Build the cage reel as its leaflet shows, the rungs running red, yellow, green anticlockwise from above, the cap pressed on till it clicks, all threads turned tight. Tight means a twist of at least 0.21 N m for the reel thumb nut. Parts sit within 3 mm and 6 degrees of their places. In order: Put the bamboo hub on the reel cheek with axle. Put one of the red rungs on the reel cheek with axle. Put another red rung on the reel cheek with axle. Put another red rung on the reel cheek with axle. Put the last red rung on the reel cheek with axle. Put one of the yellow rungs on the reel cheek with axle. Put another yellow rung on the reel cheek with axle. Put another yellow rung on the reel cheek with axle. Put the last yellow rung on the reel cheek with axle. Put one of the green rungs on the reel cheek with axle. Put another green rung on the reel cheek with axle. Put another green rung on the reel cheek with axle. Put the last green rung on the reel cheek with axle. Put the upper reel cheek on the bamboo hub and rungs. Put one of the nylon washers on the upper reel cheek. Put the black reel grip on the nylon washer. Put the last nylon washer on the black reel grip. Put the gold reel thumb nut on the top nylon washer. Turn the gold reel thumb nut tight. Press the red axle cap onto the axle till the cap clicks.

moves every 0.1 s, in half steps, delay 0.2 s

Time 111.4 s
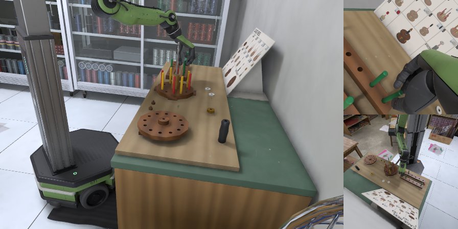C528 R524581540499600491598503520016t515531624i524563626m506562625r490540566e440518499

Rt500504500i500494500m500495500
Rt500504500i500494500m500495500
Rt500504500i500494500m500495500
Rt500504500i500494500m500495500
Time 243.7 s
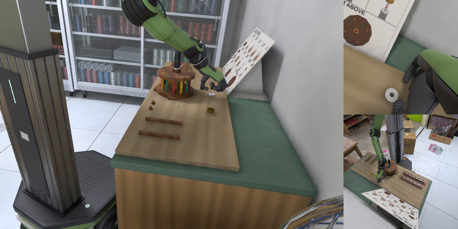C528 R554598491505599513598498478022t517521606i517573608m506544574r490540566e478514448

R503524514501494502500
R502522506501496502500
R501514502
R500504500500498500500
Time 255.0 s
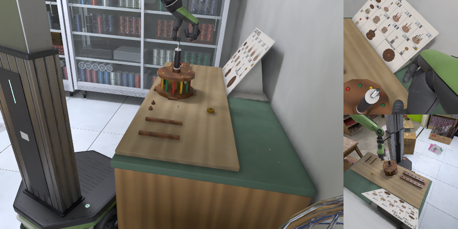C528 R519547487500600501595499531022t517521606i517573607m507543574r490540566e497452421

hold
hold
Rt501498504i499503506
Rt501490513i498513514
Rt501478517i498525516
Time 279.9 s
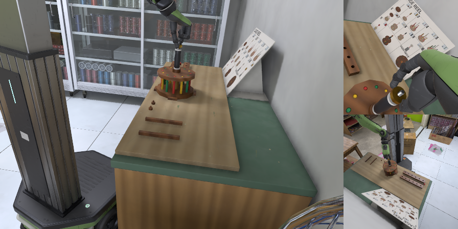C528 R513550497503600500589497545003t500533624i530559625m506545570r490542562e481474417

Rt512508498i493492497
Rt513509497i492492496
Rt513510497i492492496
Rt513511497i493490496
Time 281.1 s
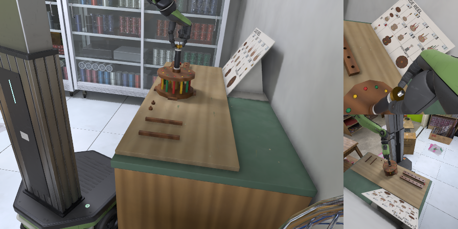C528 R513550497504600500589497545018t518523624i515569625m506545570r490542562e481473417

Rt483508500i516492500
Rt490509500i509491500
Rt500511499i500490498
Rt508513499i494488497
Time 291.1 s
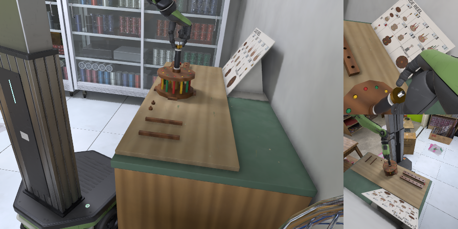C528 R513550498504600500589497545017t505524625i527568626m506545570r490542562e481474418

Rt508513499i494487497
Rt510513499i493487497
Rt511508500i494492498
Rt512508499
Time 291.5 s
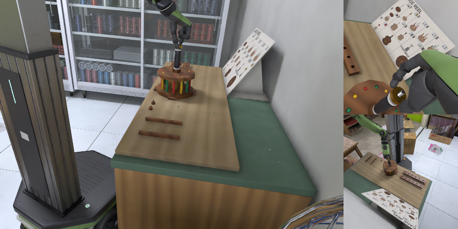C528 R513550497504600500589497545004t500532624i530558625m506545570r490542562e481474417

Rt513508498i494493496
Rt513509497i493493496
Rt513510497i492493496
Rt513511497i492492497
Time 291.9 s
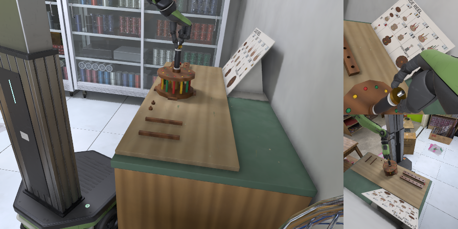C528 R513550497504600500589497545008t503529625i527560625m506545570r490542562e481474417

Rt513513497i494490497
Rt511514496i496489497
Rt509514496
Rt504499499i498503500
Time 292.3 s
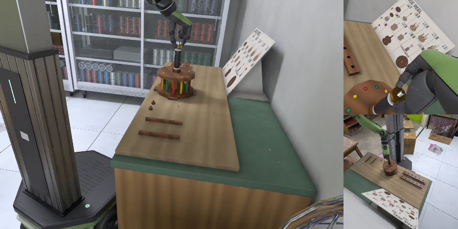C528 R513550497504600500589497545013t513526625i518564625m506545570r490542562e481474417

Rt502496500i499505500
Rt500496500
Rt493498500i506503500
Rt486502500i513498500
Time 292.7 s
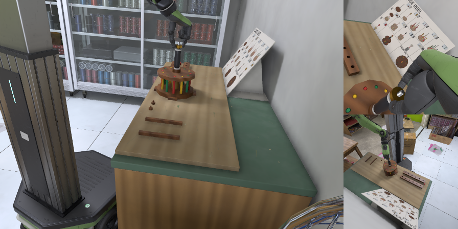C528 R513550498504600501589497545018t518523624i515568625m506545570r490542562e481474418

Rt482506500i516494500
Rt487509500i512492500
Rt496510500i504491499
Rt505512499i496489498
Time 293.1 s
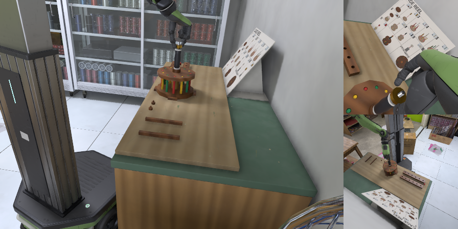C528 R513550498504600501589497545015t502525625i530566626m506545570r490542562e481474418

Rt510513498i493487496
Rt511509499i494491497
Rt511508499i494492497
Rt512508499i494493497
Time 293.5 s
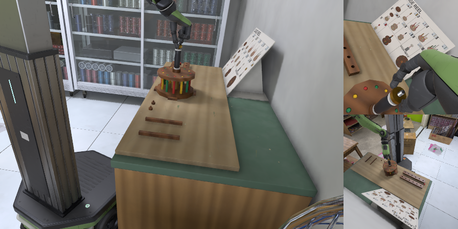C528 R513550497504600500589497545004t500532624i530558625m506545570r490542562e481474417

Rt512509498i493493497
Rt513510497i493493496
Rt513511496i492492496
Rt512512496i493491496
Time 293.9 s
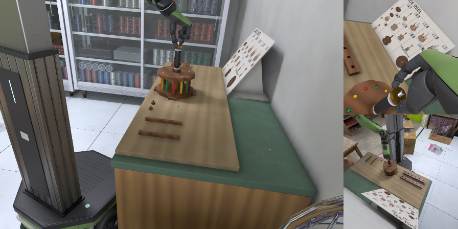C528 R513550497504600500589497545009t505528625i526561625m506545570r490542562e481474417

Rt511513496
Rt509514497i497489497
Rt504500500i497502501
Rt502497500i498505501
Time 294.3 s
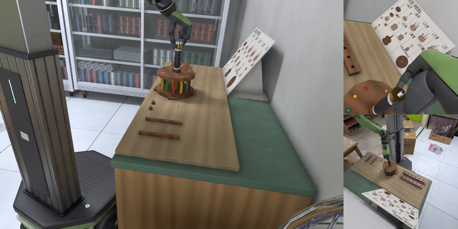C528 R513550497504600500589497545013t513526624i517564625m506545570r490542562e481474417

Rt501496500i499505500
Rt497497499i504504499
R500502500t489500499i511500499
Rt483505500i516495500
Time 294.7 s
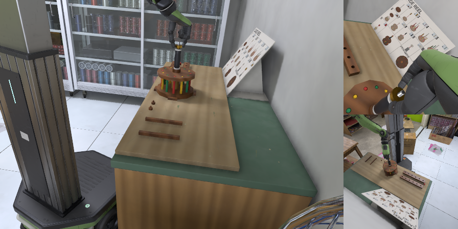C528 R513550498504600501589497545019t517523625i514569626m506545570r490542562e481474418

Rt484508500i515492500
Rt492509500i507491500
Rt502511500i499490499
Rt509513499i493487497
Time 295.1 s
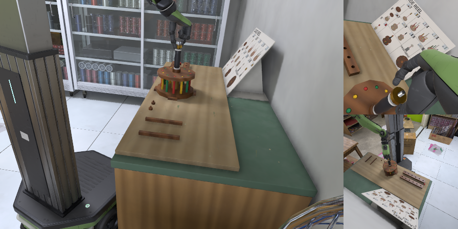C528 R513550498504600501589497545012t499527624i532564625m506545570r490542562e480474418

Rt512510500i493490497
hold
Rt511509499i494493497
Rt512509498i494493497
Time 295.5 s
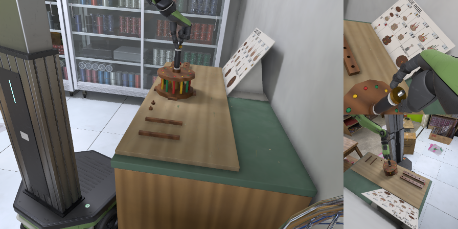C528 R513550497504600500589497545005t502531625i530558625m506545570r490542562e480474417

Rt513510497i493493496
Rt513511496i492492496
Rt512512496i492491496
Rt512513496i494490496
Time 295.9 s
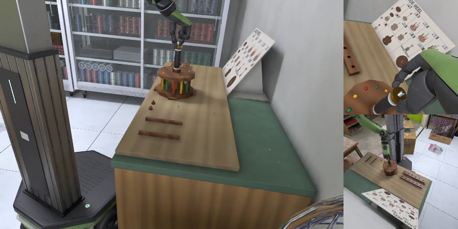C528 R513550497503600500589497545010t507528625i525562625m506545570r490542562e480474418

Rt510514496i496489496
Rt505501499i497501500
Rt502498499i498503500
Rt501496500i499505500
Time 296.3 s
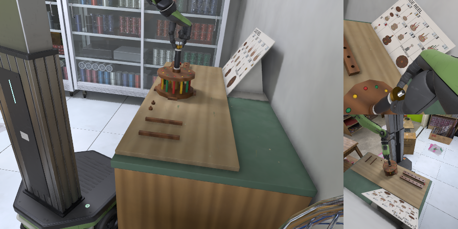C528 R513550497503600500589497545014t516526625i516565625m506545570r490542562e480474418

Rt499497500i501504500
Rt492499500i508502500
Rt484503500i514497500
Rt482507500i516493500
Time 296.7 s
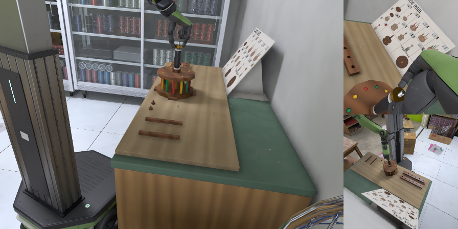C528 R513550498504600500589497545020t517522624i515570625m506545570r490542562e480474418

Rt488509500i510492500
Rt498511500i502491499
Rt507513499i495488497
Rt511513499i493487497
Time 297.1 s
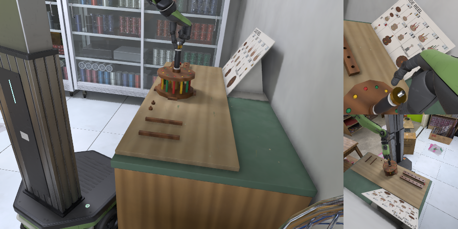C528 R513550498504600500589497545009t498529624i532563625m506545570r490542562e480474418

Rt512509500i495492498
Rt512508499i494492497
Rt512508498i493493496
Rt513509497i493493496
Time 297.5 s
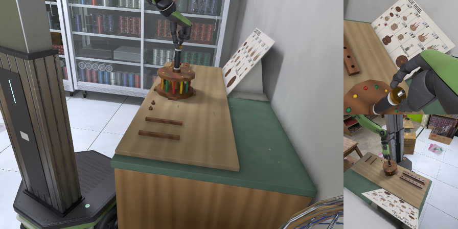C528 R513550497504600500589497545005t501531625i530558625m506545570r490542562e480474418

Rt513510497i492492496
Rt514511497i493491497
Rt513512497i494490497
Rt511514496i496489496
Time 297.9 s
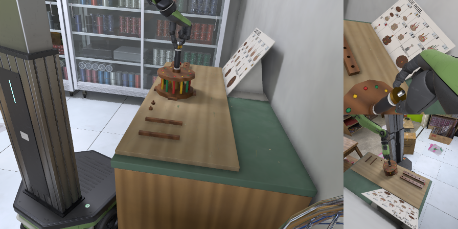C528 R513550497503600500589497545011t507527625i523563625m506545570r490542562e480474418

Rt509514496i498488496
Rt504499499i497502500
Rt502496499i498505500
Ri499506500
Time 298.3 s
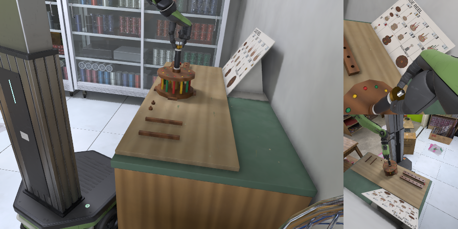C528 R513550497504600500589497545014t516526625i516565625m506545570r490542562e480474418

Rt495498500i505504500
Rt487501500i512499500
Rt482506500i516494500
Rt485508500i514492500
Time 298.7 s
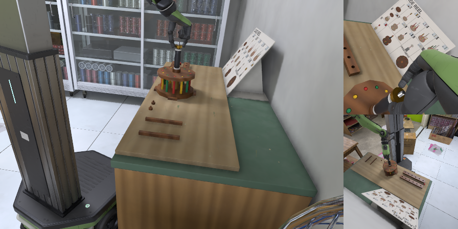C528 R513550498504600500589497545020t515522624i518570625m506545570r490542562e480474418

Rt494510500i506491499
Rt504512500i497489498
Rt509513499i492487497
Rt512509500
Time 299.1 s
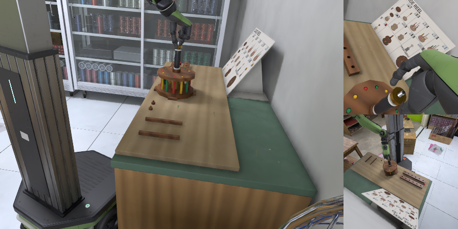C528 R513550498504600500589497545007t498530624i533561625m506545570r490542562e480474418

Ri494492497
Rt511508499i494493497
Rt512509498i494493497
Rt513510497i493493496
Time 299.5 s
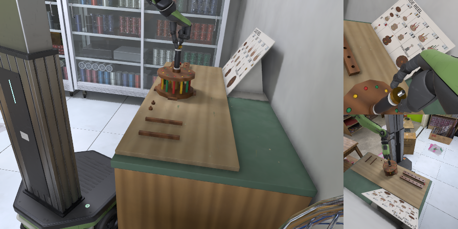C528 R513550498504600500589497545006t502530625i529559625m506545570r490542562e480474418

Rt513511496i493492496
Rt513512496i493491496
Rt512513496i494489496
hold
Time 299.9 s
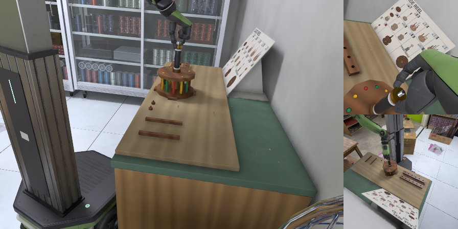C528 R513550497504600500589497545012t509527625i522563625m506545570r490542562e480474418

Rt504501500i497502500
Rt502498499i498504500
Rt502496499i499506500
Rt498497500i502504500
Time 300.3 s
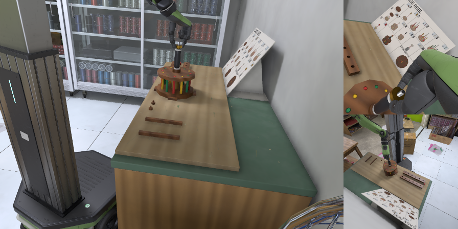C528 R513550497503600500589497545014t517525625i515565625m506545570r490542562e480474418

Rt490499500i509501500
Rt483504500i515496500
Rt483508500i516492500
Rt490509500i509492500
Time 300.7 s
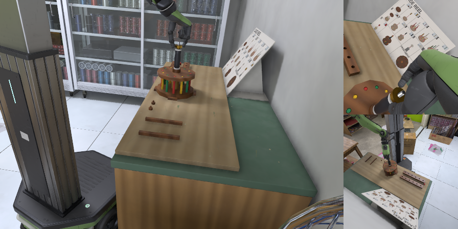C528 R513550498504600500589497545020t511522624i520570625m506545570r490542562e480474418

Rt500511500i500490499
Rt508513499i494488497
Rt510513498i493487496
Rt511509499i494492497
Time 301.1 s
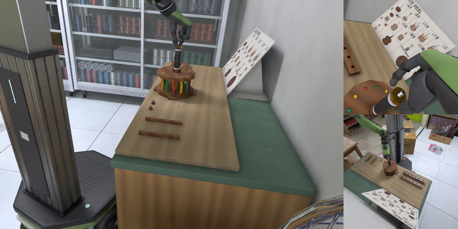C528 R513550497504600500589497545006t499531624i531559625m506545570r490542562e480474418

Rt511508499
Rt512508499i493493497
Rt513509498i493493497
Rt513510497i492493496
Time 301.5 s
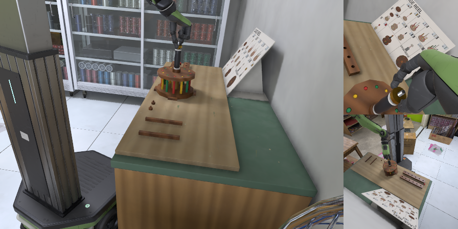C528 R513550498504600500589497545007t502530625i528559625m506545570r490542562e480474418

Rt513512496i493491496
Rt512513496i494490496
Rt510514496i496489497
Rt508515496
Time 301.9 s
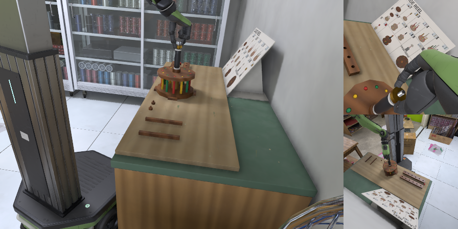C528 R513550497504600500589497545013t511526625i520564625m506545570r490542562e480474418

Rt503499499i498503500
Rt502496500i499505500
R499500503t500496500i500505500
Rt494498500i506503500
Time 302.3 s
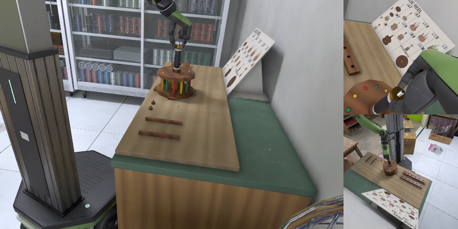C528 R513550497504600500589497545015t517525624i515566625m506545570r490542562e480474418

Rt486502500i513498500
Rt482507500i516494500
Rt486509500i512492500
Rt496510500i504491499
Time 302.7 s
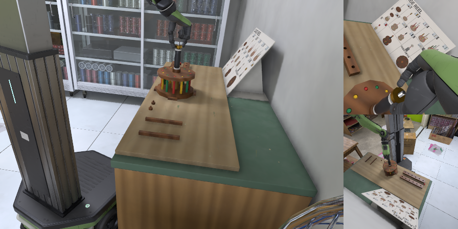C528 R513550498504600500589497545018t508523624i524569626m506545570r490542562e480474418

Rt505512499i496488498
Rt510513498i493487496
Rt511509499i494491497
Rt511508499
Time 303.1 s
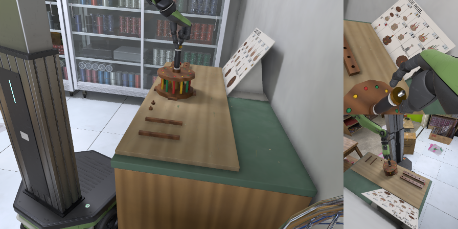C528 R513550497503600500589497545004t500532625i530558625m506545570r490542562e480474418

Rt511508499i494493497
Rt512509498i494493497
Rt512510498i493493497
Rt512511497i493493496
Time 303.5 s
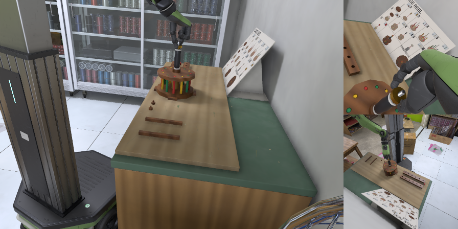C528 R513550498503600500589497545007t503529625i528559625m506545570r490542562e480474418

Rt512512497i494492496
Rt511513496i495491496
Ri496490497
Rt503500499i497502500
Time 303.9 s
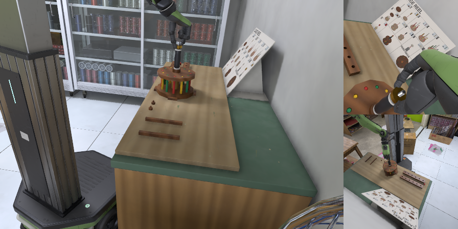C528 R513550498503600500589497545013t510526625i522563625m506545570r490542562e480474418

Rt501497499i499505500
Rt499496500i500505500
Rt496498500i504503500
Rt490501500i509499500
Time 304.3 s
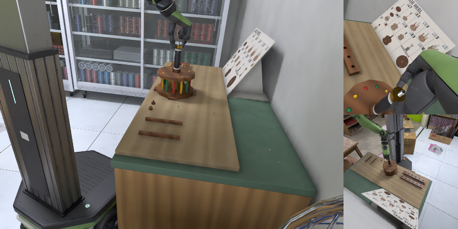C528 R513550498503600500589497545016t513524624i518566625m506545570r490542562e480474418

Rt487506500i513495500
Rt488508500i512493500
Rt495509500i506492500
Rt503511500i498490499
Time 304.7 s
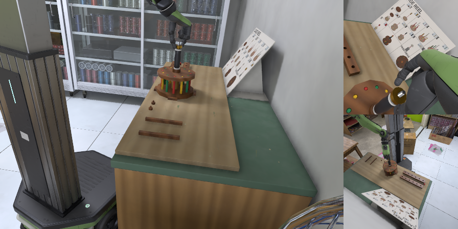C528 R513550498504600500589497545015t502525624i529567625m506545570r490542562e480474418

Rt509513499i493487497
Rt512509500i493490497
hold
Rt510508499
